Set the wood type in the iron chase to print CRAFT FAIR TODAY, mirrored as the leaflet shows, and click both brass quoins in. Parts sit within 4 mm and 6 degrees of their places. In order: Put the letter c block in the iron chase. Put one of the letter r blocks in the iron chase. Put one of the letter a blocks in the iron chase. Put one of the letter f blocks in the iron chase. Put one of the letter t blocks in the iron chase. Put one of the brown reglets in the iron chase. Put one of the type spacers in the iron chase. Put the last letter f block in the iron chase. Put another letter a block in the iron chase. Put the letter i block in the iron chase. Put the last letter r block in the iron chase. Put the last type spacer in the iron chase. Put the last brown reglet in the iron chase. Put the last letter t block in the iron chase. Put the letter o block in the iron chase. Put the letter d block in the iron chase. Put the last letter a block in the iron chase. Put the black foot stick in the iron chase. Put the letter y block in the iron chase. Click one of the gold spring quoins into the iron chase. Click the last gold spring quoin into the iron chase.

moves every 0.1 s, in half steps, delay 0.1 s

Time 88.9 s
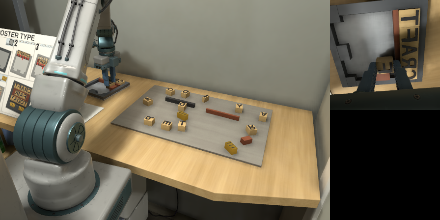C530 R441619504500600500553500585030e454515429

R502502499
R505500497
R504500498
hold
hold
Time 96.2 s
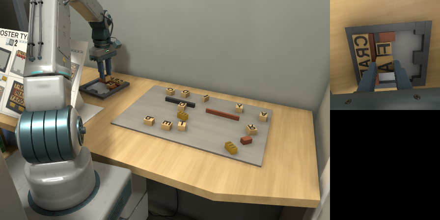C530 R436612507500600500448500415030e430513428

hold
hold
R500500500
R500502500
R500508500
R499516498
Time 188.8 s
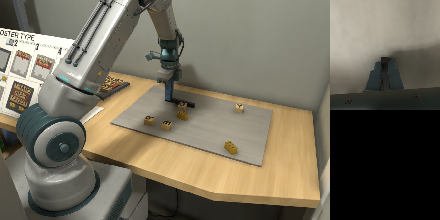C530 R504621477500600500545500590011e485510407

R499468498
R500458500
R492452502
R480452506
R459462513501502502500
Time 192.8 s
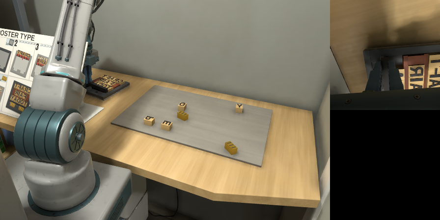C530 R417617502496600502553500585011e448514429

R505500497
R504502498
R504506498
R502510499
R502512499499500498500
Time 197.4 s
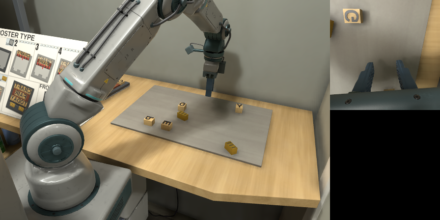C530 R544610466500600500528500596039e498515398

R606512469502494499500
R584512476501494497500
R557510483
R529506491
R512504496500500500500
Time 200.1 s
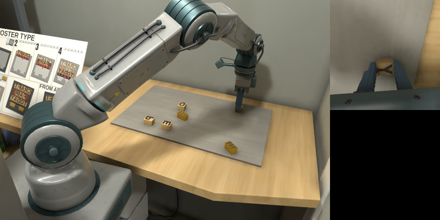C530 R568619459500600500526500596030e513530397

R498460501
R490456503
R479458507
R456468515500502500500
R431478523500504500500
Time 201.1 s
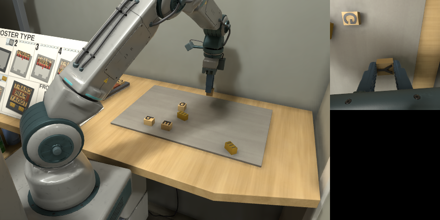C530 R538607469500600500532500595030e498515398

R375500542500508500500
R374500540501508502500
R373500542501508502500
R374500544500506500500
R373500542500506500500
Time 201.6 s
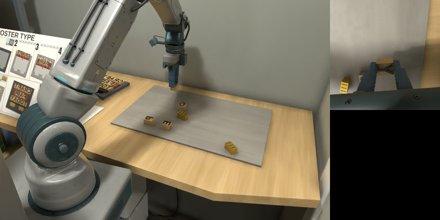C530 R505607480500600500539500592030e484508404

R375500542500508500500
R375498542500508500500
R375500542500506500500
R375500542501506502500
R376502543501508502500
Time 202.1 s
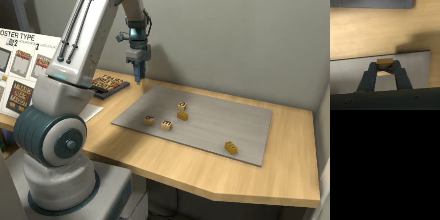C530 R472607490501600500544500590030e471506412

R374504544501508502500
R373508542500506500500e455520544
R375512542502506499500e454524545
R379514541502506499500
R386514540501506502500
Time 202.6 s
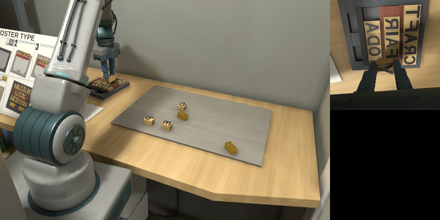C530 R439609501500600500550500587030e458510422

R406514532501506502500
R431514523
R457510514500502500500
R479506507500502500500
hold
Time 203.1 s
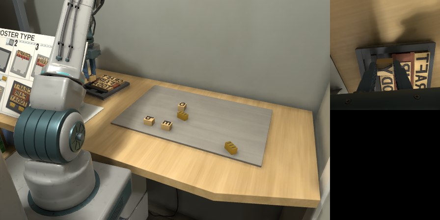C530 R419612507500600500553500585030e448517431

R498500501
hold
hold
R500506500
R500510500
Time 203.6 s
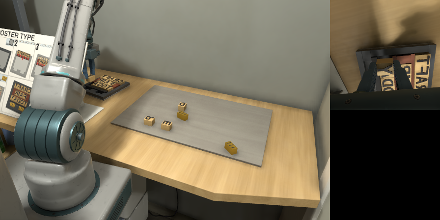C530 R419613507500600500553500585030e447517432

R500512500
R502510499
R504506498
R504504498
R504508498
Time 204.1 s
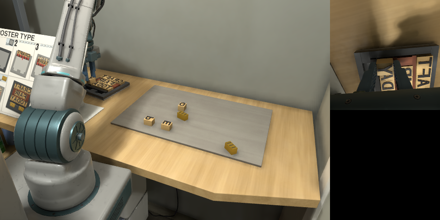C530 R419615507500600500553500585030e447518432

R502512499
R500516500
R500516500
R500514500
R500510500
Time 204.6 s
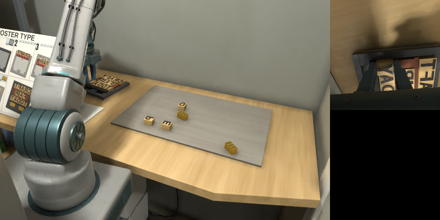C530 R419619507500600500553500585030e447519433

hold
hold
hold
R500500500500500500510
R500500500500500500504
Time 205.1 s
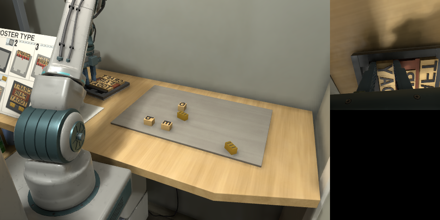C530 R419620507500600500553500585030e447519434

hold
hold
R502498499
R502492499
R500482500
R500470500
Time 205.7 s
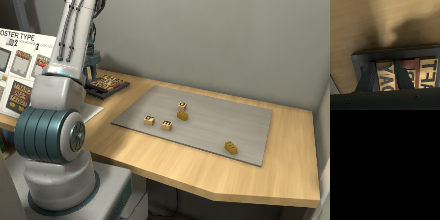C530 R419619507500600500553500585034e447519433

R504464498500502500512
R511464492500506500500
R528468481500514500500
R550478467500526500500
R574486452500540500500
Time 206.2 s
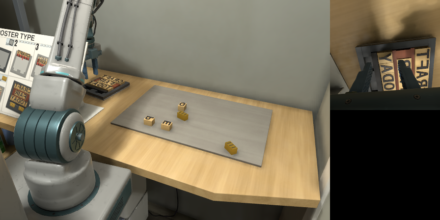C530 R422611505500600500557500582046e448515429

R592494440500552500500
R604498431500558500500
R610500426500560500500
R612500425500560500500
R613498427500560500500
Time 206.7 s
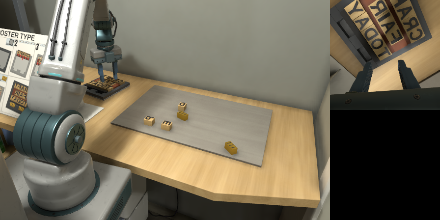C530 R446609490500600500587500548046e455504415

R613498427500560500500
R611500427500560500500
R610500426500560500500
R610502426500560500500
R610504426498560501500
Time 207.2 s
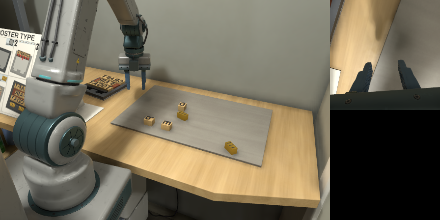C530 R475609471500600501600500496046e460497402

R611508427498560501500
R609510428500560500500
R606512430500558500500
R592512440499550498500
R574512452499540498500
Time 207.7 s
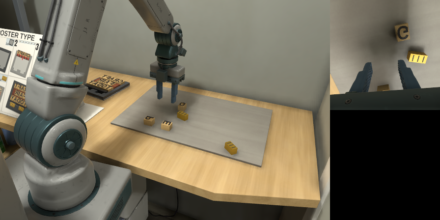C530 R504611453499600500583501445046e466496396

R550510467499528498500
R528506481500516500500
R512504493
hold
hold
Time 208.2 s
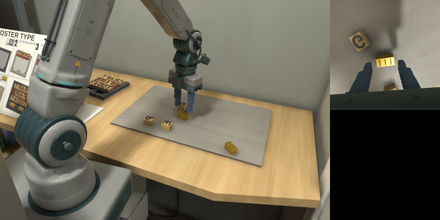C530 R516613445500600500569500427046e470497395

hold
R500508500500496500500
R497518499500494500500
R497526499500494500500
R498526501500494500500
R500522500
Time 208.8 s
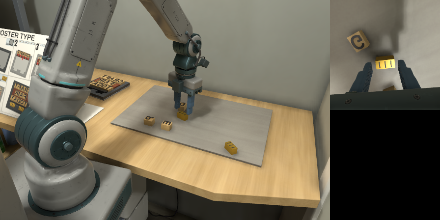C530 R516617445500600500571500430046e472498396

R502516499
hold
R500502500
R500500500500500500495
hold
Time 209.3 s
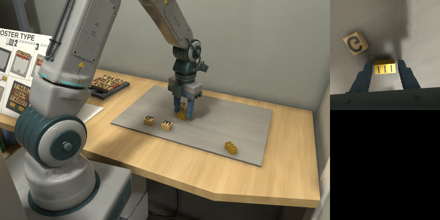C530 R516620445500600500572500431046e473500398

R500500500500500500489
hold
hold
hold
R500494500500500500492
R500484500
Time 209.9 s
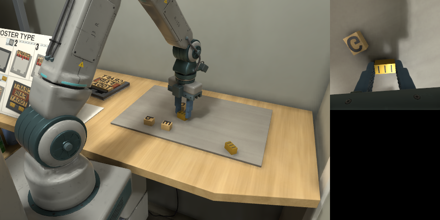C530 R516620445500600500572500431036e473500398

R500468500
R498458501
R495454503500496500500
R491454505500488500500
R478464509500476500500
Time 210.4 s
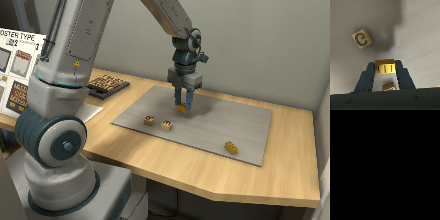C530 R515611445500600500574500432035e470497394

R467476515500462500500
R454490524500448500500
R447496528500438500500
R441500529498434501500e495496498
R439500530498432501500
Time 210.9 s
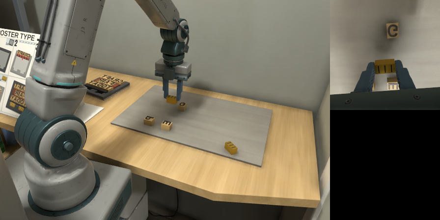C530 R505607450500600500595500469035e465494392

R442500531500430500500
R440500532500430500500
R439500530500432500500
R439500530500432500500
R440500532500430500500
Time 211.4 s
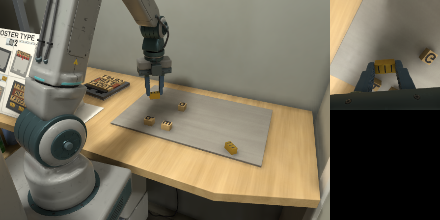C530 R489607458500600500595500531035e464494393

R440500532500430500500
R440500532500432500500
R442500531500432500500
R440500532500430500500
R440498532500430500500
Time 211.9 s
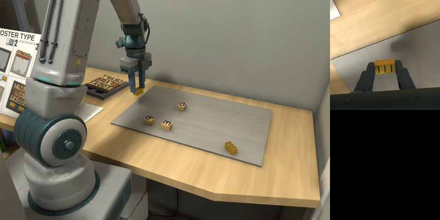C530 R473607466500600500559500581035e462495396

R439498530500432500500
R441500529500432500500
R440500532498432501500
R440500532498430501500
R440504532500430500500
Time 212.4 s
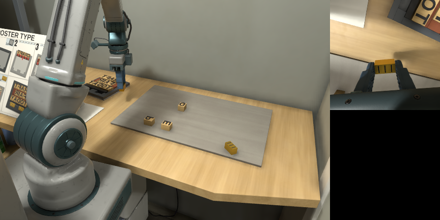C530 R457607474500600500500500600035e462497401

R439506530501432502500
R440510532501432502500
R442514531500432500500e513528541
R442518531500432500500
R445518529500436500500
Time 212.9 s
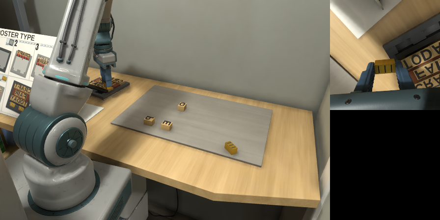C530 R441609482500600500441500581035e464502410

R453518523500448500500
R465516516500462500500
R481512510500476500500
R492506506500488500500
R496502502
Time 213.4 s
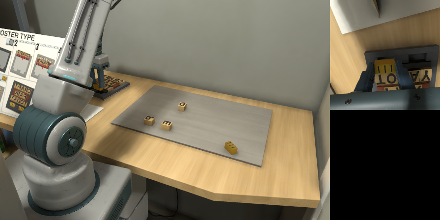C530 R432613487500600500416500554035e465509418

hold
hold
hold
R502504499
R502510499
R500514500
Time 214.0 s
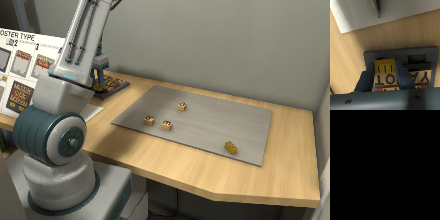C530 R432614487500600500415500553035e465509419

R501514502
R502510504
R505504504
R503500505
hold
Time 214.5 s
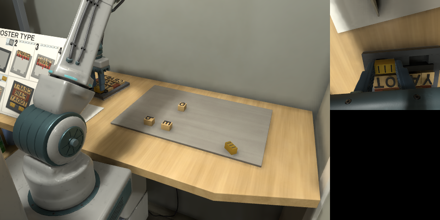C530 R432617488500600500415500553035e465510421

R500502500
R498506496
R498510496
R499510498
R500510500
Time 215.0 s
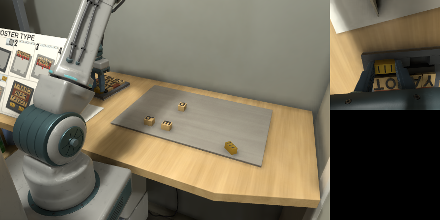C530 R432618487500600500415500553035e465511421

R500508500
R500506500
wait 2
R500504500
R500506500
R500510500
R500514500
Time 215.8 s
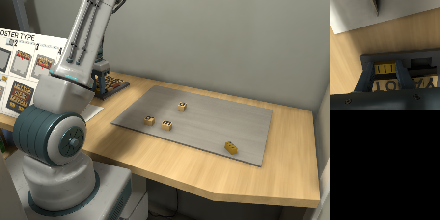C530 R432620487500600500415500553035e465512422

R500516500
R500520500
hold
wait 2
R500512500
R500504500
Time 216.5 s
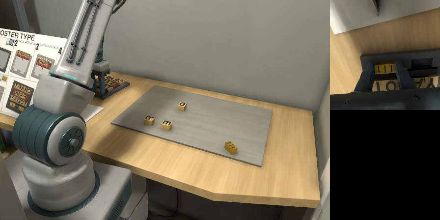C530 R432620487500600500415500553035e465512422

R500500500
R500498500
R500496500
hold
hold
R500500500500500500500
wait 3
R500500500500500500510
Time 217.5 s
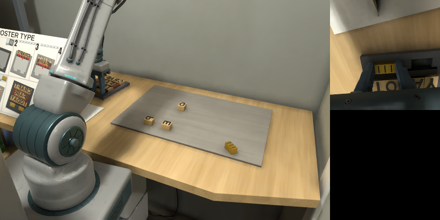C530 R432620487500600500415500553035e465512422

R500500500500500500504
hold
hold
hold
hold
hold
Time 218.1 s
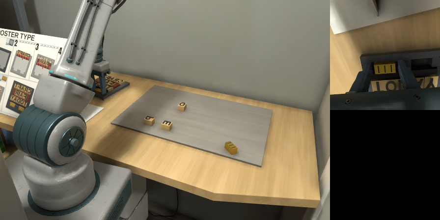C530 R432620487500600500415500553039e465512422

hold
R500496500
R500490500
R500480500
R500472500
R502464499500502500506
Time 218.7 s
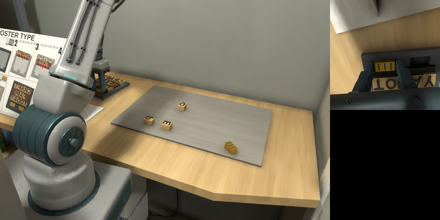C530 R432617487500600500415500553039e465511421

R506462494500506500500
R516466487500516500500
R532474474500530500500
R548484463500544500500
R562492451500556500500
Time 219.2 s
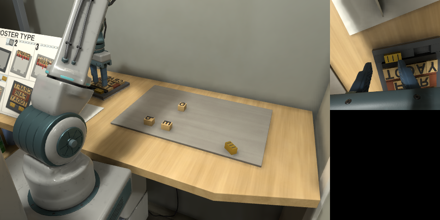C530 R437609484500600501425500566045e465506414

R573498445500566500500
R577500441500570500500
R577500441500572500500
R576498439500572500500
R576498439500572500500
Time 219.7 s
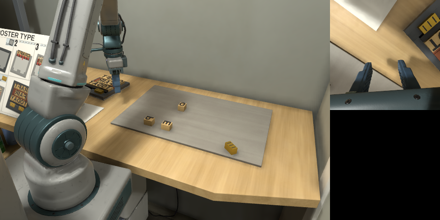C530 R456609470500600500476500597045e464497400

R577500441500572500500
R577500441500572500500
R577500441500572500500
R579500440500572500500
R577500441500572500500
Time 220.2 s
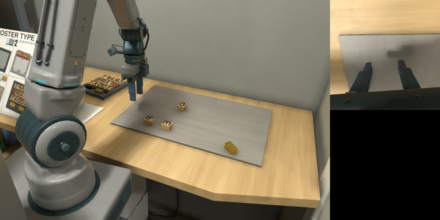C530 R476609454500600500540500592045e462493389

R577500441500572500500
R577500441500572500500
R577500441500572500500
R577498441500570500500
R577498441500570500500
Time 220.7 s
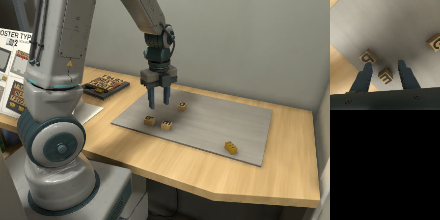C530 R497609439500600501588500548045e463491383

R579500440500572500500
R577500441500572500500
R577500441497572499500
R577500441497572499500
R577502441500572500500
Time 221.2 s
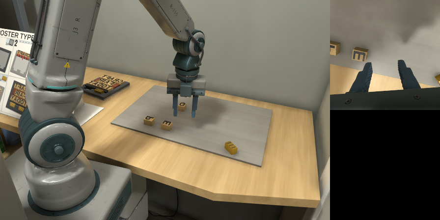C530 R518609424500600500599500485045e467491380

R576504439500572500500
R577506441500572500500
R578510443499570498500
R574512443499568498500
R566512449500562500500
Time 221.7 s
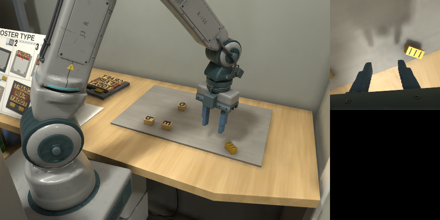C530 R538610409500600500569500428045e475494380

R553510458500550500500
R539510470499536498500
R523506483501520497500
R510504493500508500500
R504502498500502500500
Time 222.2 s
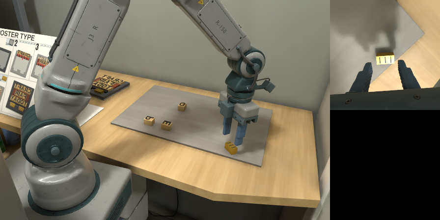C530 R549613400500600500541500409045e483498381

hold
hold
hold
R497508499
R496518500
R498528501
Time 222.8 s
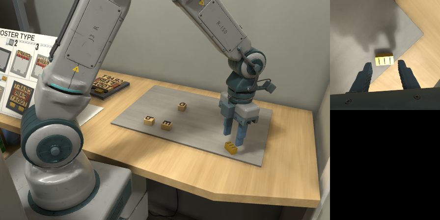C530 R549614400500600500540500408045e483498381

R498530501
R500524500
R500516500
R500508500
hold
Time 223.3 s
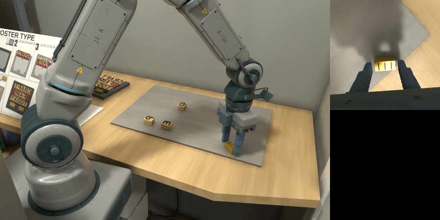C530 R549620400500600500540500408045e486500382

hold
R500500500500500500495
hold
hold
R500500500
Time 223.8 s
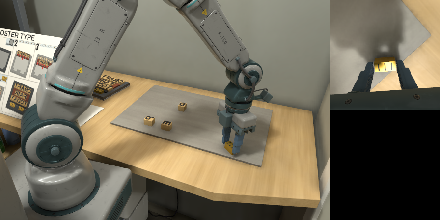C530 R548620401500600500540500408040e487501383

R500500500500500500489
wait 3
R500500500500500500492
hold
hold
R500492500
R500484500
R500468500
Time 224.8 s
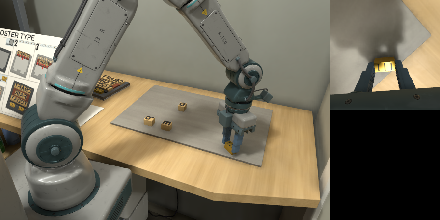C530 R549620401500600500540500408035e486500382

R498460501
R495452507
R490454519500498500500
R479464541500496500500
R466478563500492500500
